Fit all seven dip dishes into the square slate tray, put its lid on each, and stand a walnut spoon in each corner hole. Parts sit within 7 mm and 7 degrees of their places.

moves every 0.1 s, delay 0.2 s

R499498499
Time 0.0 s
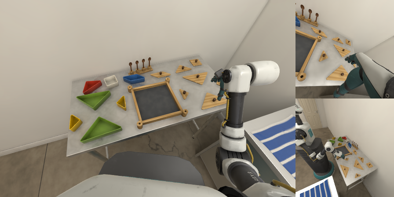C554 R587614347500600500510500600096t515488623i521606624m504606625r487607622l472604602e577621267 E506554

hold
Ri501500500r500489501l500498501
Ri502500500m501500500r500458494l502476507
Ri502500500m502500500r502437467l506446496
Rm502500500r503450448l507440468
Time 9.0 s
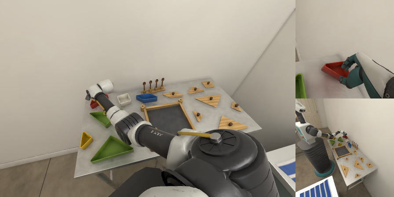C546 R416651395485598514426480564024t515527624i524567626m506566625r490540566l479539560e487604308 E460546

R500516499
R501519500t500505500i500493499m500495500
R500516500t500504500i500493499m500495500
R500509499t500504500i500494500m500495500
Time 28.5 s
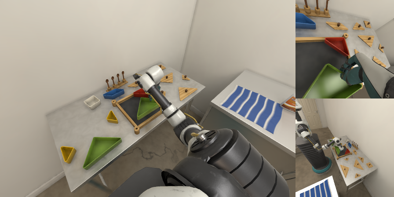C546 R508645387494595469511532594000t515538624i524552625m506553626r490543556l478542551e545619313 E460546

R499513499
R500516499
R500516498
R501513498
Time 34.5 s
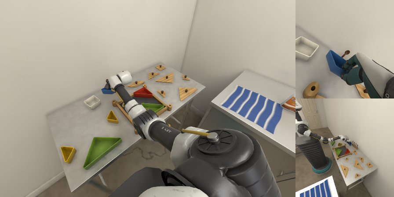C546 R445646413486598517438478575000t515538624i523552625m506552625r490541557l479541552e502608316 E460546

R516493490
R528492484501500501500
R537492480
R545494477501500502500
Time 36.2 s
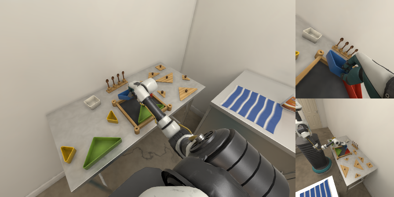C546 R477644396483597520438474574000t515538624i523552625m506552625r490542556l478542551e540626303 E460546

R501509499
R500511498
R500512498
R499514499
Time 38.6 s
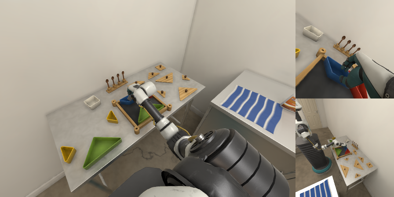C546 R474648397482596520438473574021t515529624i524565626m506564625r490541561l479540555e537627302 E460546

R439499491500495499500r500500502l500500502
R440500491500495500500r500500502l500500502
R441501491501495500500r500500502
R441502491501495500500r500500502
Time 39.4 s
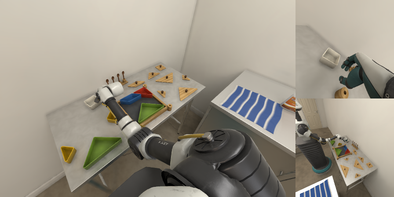C546 R427649390481597517428474564024t515528624i524567626m506566626r490540566l478540559e496617300 E460546

R479504495501498500500
R491501497
hold
R500499499
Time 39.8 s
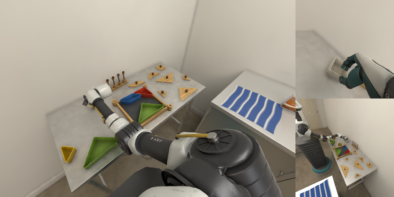C546 R412651388480597516425474561024t515528624i524567626m506566626r490540566l478539560e487609302 E460546

hold
hold
R501507498t500504501i500494500m500495500
R502515498500499500500
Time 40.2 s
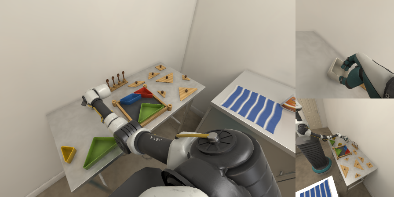C546 R411652388480597517425474560024t515528624i524567626m506566626r490540566l478539560e486608302 E460546

R502519498t500505500i500494500m500494500
R501515499t500506500i500494500m500494500
R501509498t500506500i500494500m500494500
Rt500505500i500494500m500494500
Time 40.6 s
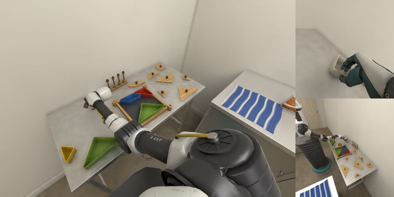C546 R411657388480597516424474560015t515532625i524561626m506561626r490540566l478539560e487608303 E460546

Rt500506500i500494500m500494500
Rt500506500i500495500m500495500
Rt501505498i499497498m500498498
Rt501511495i498495497m500496496r500500498l501501498
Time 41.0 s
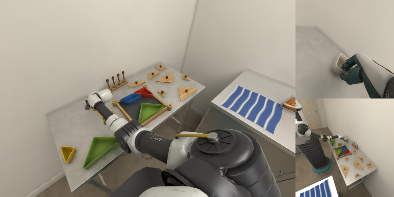C546 R412660388480597516424474560002t515537625i524554626m506554626r490540566l478539560e487608303 E460546

Rt502517493i498492496m500493495r500500497
Rt502518493m499492496l501501497
Rt502516494i498491497r500500497
R499496499r500500497l500500498
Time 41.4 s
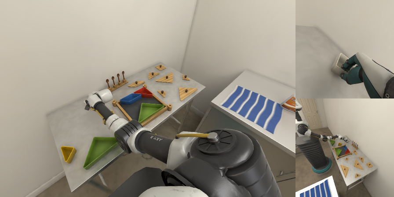C546 R412660388480597516424474560000t515539624i524553625m506554625r490540564l479540558e487608303 E460546

R499489499l500500498
R500480499m500492496r500500497l500500498
R500474498
R500472498r499501497l500501498
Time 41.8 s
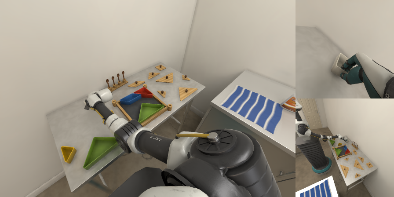C546 R411659388480597516424474560000t515539624i524553626m505554625r491540561l479540555e487608303 E460546

R500475498
R500479498
R500487498r500501498l500501498
R500494499
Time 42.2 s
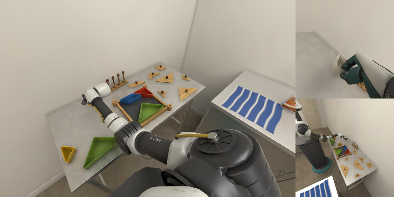C546 R412648388480597516424474560000t515539624i524553626m506554625r490541558l478541553e487609302 E460546

hold
Rr500502499
hold
R506496499500499500500
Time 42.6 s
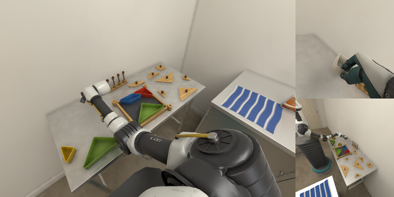C546 R412646388480597516424474560000t515539624i524553626m506554625r490542556l478542551e487609302 E460546

R516493500500497500500
R531491502500495500500
R546490503500493501500
R557490503500492501500
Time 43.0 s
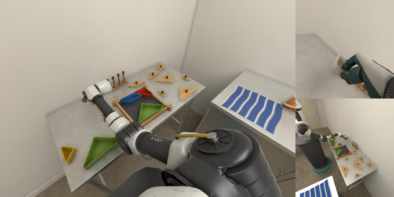C546 R415645388480597516423475558000t515539624i524553626m506554625r490543555l478542551e489610302 E460546

R562490504500490501500
R565492504500489500500
R566494504500489500500
R566495504499490501500
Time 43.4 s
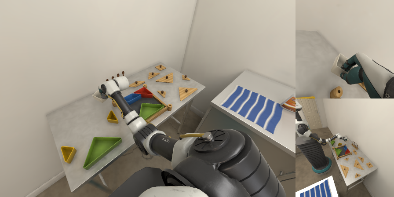C546 R436641390477596514417473549000t515539624i524553626m506554625r490543555l478542551e506619305 E460546

R566496504499490501500
R566498504500490501500
R566499505500490501500
R566500505500490502500
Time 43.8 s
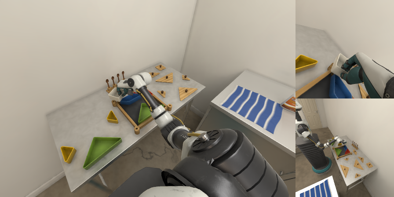C546 R464640392475596510411473536000t515539624i524553626m506554625r490543555l478542551e535620313 E460546

R567501505500489502500
R563502504500490501500
R556503503500491501500
R545504502500493502500
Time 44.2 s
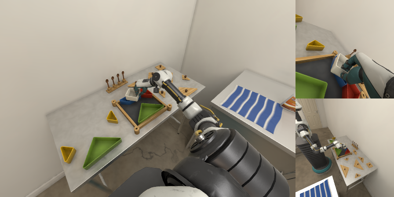C546 R491641394472596506407471522000t515539624i524553626m506554625r490543555l478542551e564608317 E460546

R531503501500495501500
R517502500
R506500500500499500500
R501499499
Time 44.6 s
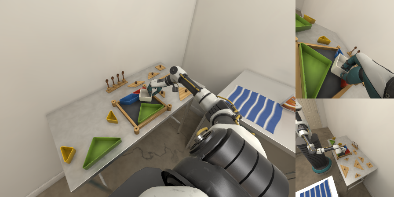C546 R511643396470595504406470512000t515539624i524553626m506554625r490543555l478542551e576597319 E460546

hold
hold
R500504499499500501500
R501509498
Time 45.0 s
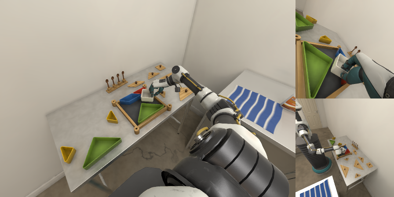C546 R513644396470595504405469511000t515539624i524553626m506554625r490543555l478542551e576596319 E460546

R500512498
R500512498
R499514499
R500516499
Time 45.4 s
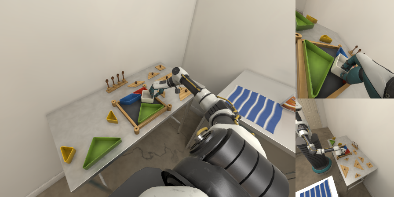C546 R513648396469595503406469512000t515539624i524553626m506554625r490543555l478542551e575598319 E460546

R499515499
R499512499
R500508499
R500506498
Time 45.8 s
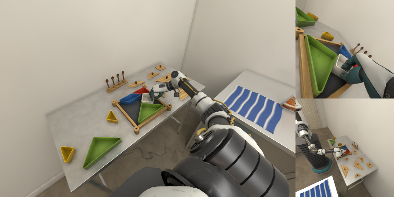C546 R513655396469595503406469512000t515539624i524553626m506554625r490543555l478542551e571602319 E460546

hold
Rt503516494i497491496
hold
hold
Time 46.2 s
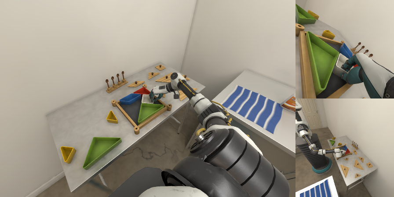C546 R513658396469595503406469512000t515539624i524553626m506554625r490543555l478542551e569603319 E460546

Rt502508497i499495498m500496498
R499498499t501500500i501500500m500499500
Rt500498500i501502500m500502500
R500497499t500496500i500504500m500504500
R500492498t500494500i501509501m500507500r500499502l500499501
R499485498t500498500i500503500m500502500l500500503
R499478498t500496500i500505500m500504500r500498506l500499504
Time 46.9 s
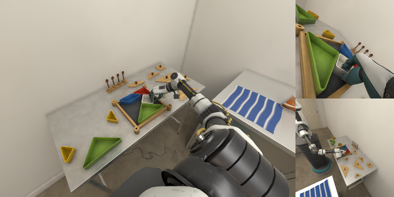C546 R513658396469595503406469512004t514537624i524555626m506556625r490543555l478542551e569603319 E460546

R500475499r500499504l501497504
R500478499r500497504l501498504
R499485499r500498504l501499504
R499491499t501500500
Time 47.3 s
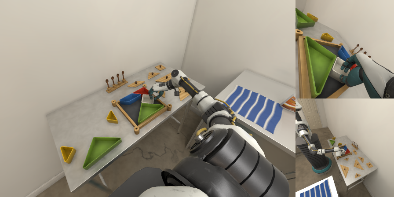C546 R513650396469595503406469512015t514532624i524562626m506561625r490541561l478540555e573599319 E460546

hold
Ri500499499r500501501l500500501
Rr500501501
Rr500501501
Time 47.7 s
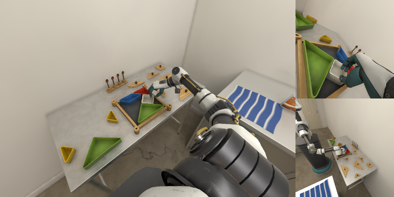C546 R513646396469595503406469512016t515531624i524562625m506562625r490540565l479539559e575598319 E460546

Rr500500501 B499503503
B496511512
B492523524
B488535535
R497495494 B485544543
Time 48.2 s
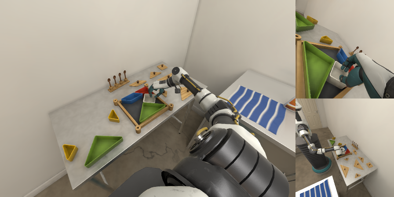C547 R512647395468595502406468512016t515531624i524562625m506562625r490540566l479539560e575598318 E460546

B483549549
B482550551
B482547548
B484542542
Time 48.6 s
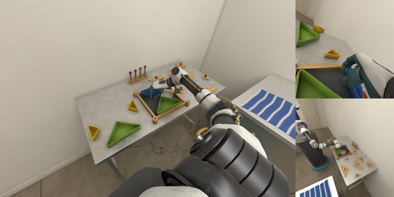C546 R513646395469595503406469512016t515531624i524562625m506562625r490540566l479539560e580597320 E460546

B488533534
B492522523
B497510511
hold
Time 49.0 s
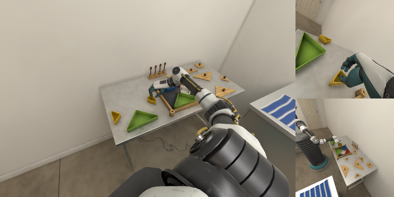C546 R514646397469595503406469512016t515531624i524562625m506562625r490540566l479539560e577598321 E460546

hold
hold
hold
hold
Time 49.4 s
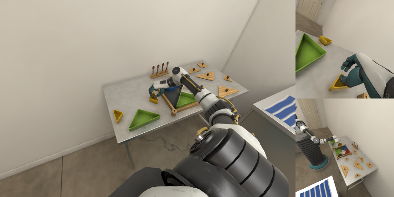C547 R513647396469595502406469512016t515531624i524562625m506562625r490540566l479539560e574598319 E460546

hold
hold
hold
hold
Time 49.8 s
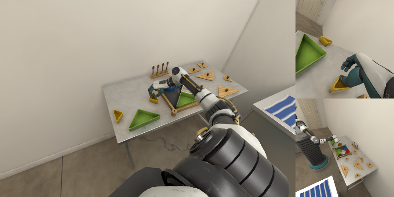C546 R513646396469595503406469512016t515531624i524562625m506562625r490540566l479539560e575598319 E460546

hold
R491497493500501499500
R481496488500503498500
R470496481499504497500
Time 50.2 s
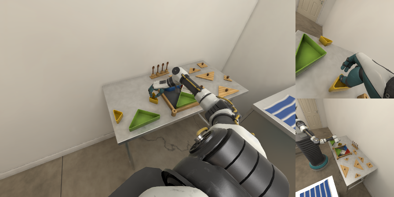C546 R513647396469595503406469512016t515531624i524562625m506562625r490540566l479539560e575598319 E460546

R461497476499505497500
R453499472499506496500
R449499470499507496500
R447501469499508496500
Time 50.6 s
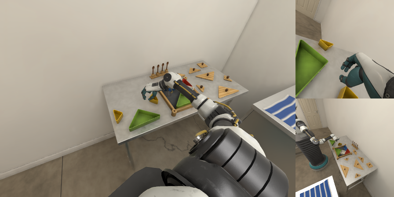C546 R499646388473596503405473518016t515531624i524562625m506562625r490540566l479539560e575602315 E460546

R447503470500508496500
R448505470500507495500
R450506471500507495500
R455508474500507496500
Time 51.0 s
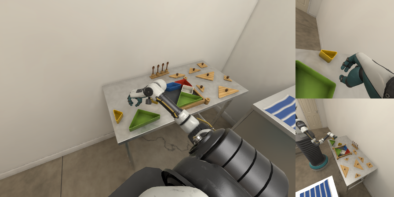C546 R478647375479598505407479529016t515531624i524562625m506562625r490540566l479539560e560619307 E460546

R461508477500506497500
R472506482500504497500
R482503489500502498500
R492501494500501499500
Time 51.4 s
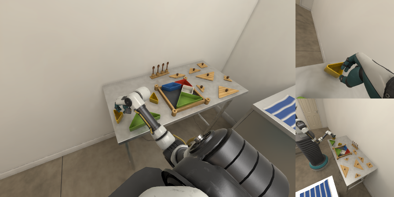C546 R461651365485599505409484537016t515531624i524562625m506562625r490540566l479539560e534631293 E460546

R498500498
R500499499
hold
hold
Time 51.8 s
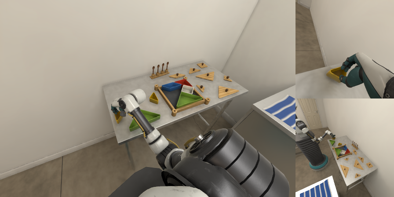C546 R458652363486599506409485539016t515531624i524562625m506562625r490540566l479539560e527632289 E460546

R503506495500499500500
R506514491500498500500
R505518493
R501516497
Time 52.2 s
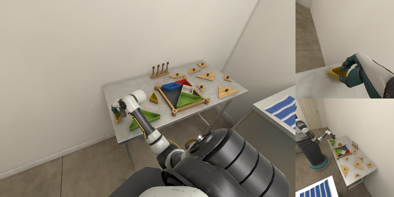C546 R459654362486599505409485538016t515531624i524562625m506562625r490540566l479539560e527632289 E460546

R500510499
hold
hold
Rt500504500i500497500m500495500
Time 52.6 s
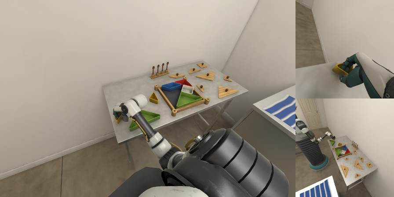C546 R459660361486599505408485537016t515531624i524562625m506562625r490540566l479539560e529633286 E460546

hold
Rt500504500i500496500m500495499
Rt500504500i500496500m500495499
Rt500504500i500496500m500495500
Rt500504500i500496500
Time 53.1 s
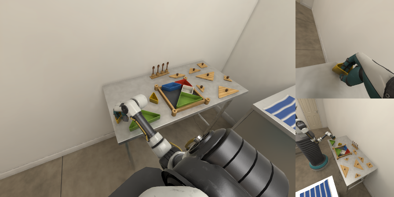C546 R459660361486599505408485537008t515535624i524559625m506557625r490540566l479539560e530633286 E460546

Ri500496500m500501500
Rt500499500i500496501
Rt500504499i499499500m500497499
R499499499t501511497i498496498m500493498r500501498l500500498
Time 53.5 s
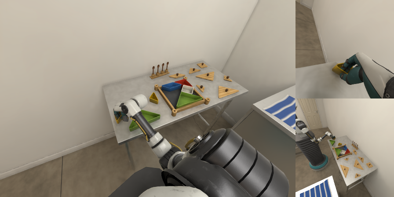C546 R459660361486599505408485537002t515538625i524554625m506554626r490540566l479539560e530633286 E460546

Rt501517494i498493496m500491497r500500497l501500497
Rt502519493i499495496m499492496
Rt502520493i499492496m499490496r500500497l501501497
Ri498491496r500500497
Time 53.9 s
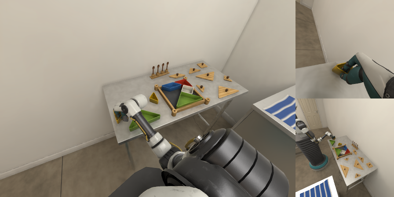C546 R459660361486599505408485537000t515538625i523552626m507553625r490540564l479539558e529633286 E460546

Ri498490496l500500498
Rr500500497l500500498
hold
Rr499501497l500501498
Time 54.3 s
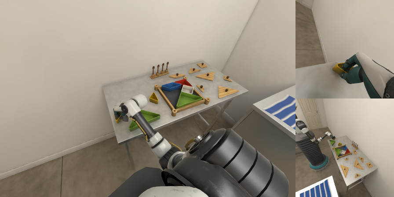C546 R459660361486599505408485537000t516540625i524554626m507553626r491540561l479540555e529633286 E460546

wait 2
Rm498490495r500501499l500501499
hold
R500498499
R500490499r500501499
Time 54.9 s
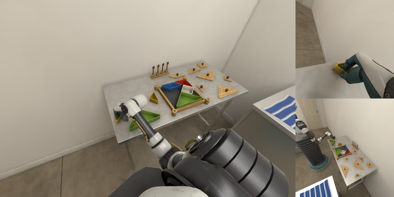C546 R459660361486599505408485537000t516540625i524553625m506552626r490541557l478541552e529633286 E460546

R500481499
R499474499
R499473499
R499475499
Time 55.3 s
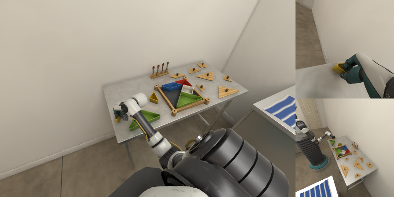C546 R460656361486599505408485537000t515540625i524553625m505552626r490542556l478541551e529633287 E460546

R499479499
R499487499
hold
hold
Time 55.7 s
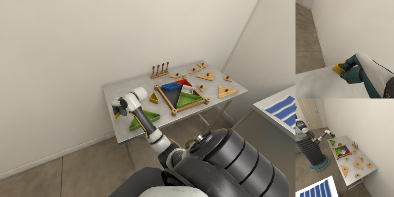C546 R459647361486599505408485537000t515540625i524553625m505552626r490542556l478541551e528632290 E460546

R507496503500503500500
R516493508500507500500
R527491515500512499500
R535491520499516499500t502518493m501489494r500501499
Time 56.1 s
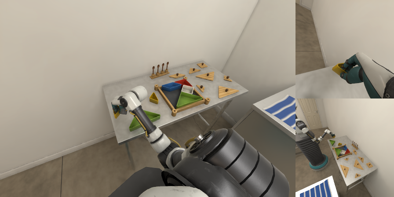C546 R460646362486599505409485539000t515540625i524553625m505552626r490542556l478541551e529632291 E460546

R543491525499519499500
R548492528499521498500
R550492529499523498500
R550493529500523499500
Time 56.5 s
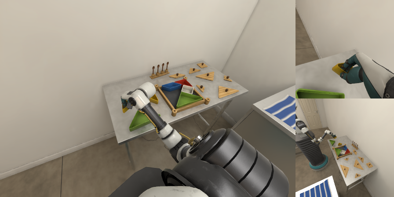C546 R475643370489599507419487557000t516539625i524553625m508552626r490543556l478541551e543629296 E460546

R550495530500523499500
R551495531500523498500
R550497530500523498500
R551498530501524499500
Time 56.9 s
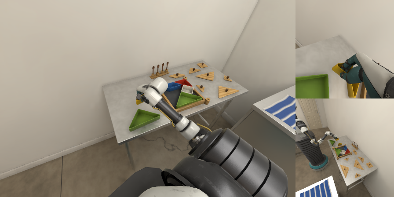C546 R496640383493599508442489581000t516539625i524553625m508552626r490543556l478541551e563621302 E460546

R551499530501524499500
R551499530501524499500
R550500530502523499500
R551501530502523499500
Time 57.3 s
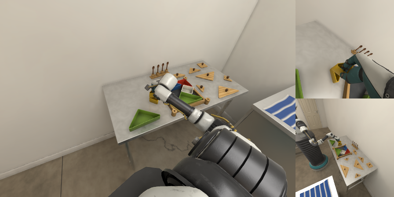C546 R518640397498599510472490596000t516539625i524553625m508552626r490543556l478541551e576610307 E460546

R550502530502523499500
R548502529502523499500
R542503525502520499500
R535504520502516499500
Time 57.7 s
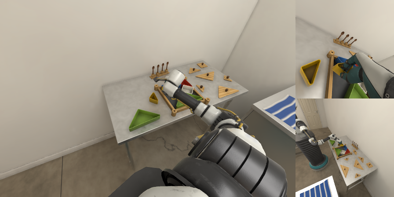C546 R539641410502599512506488599000t516539625i524553625m508552626r490543556l478541551e579604310 E460546

R524504514502511499500
R514504508501507500500
R506501503501504500500
hold
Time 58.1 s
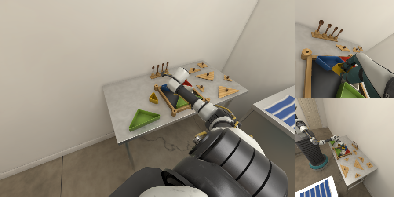C546 R555643419506599513529486595000t516539625i524553625m508552626r490543556l478541551e575604313 E460546

R500498499
hold
Rm497488493
R499501499499500498500
R500505499498500495500
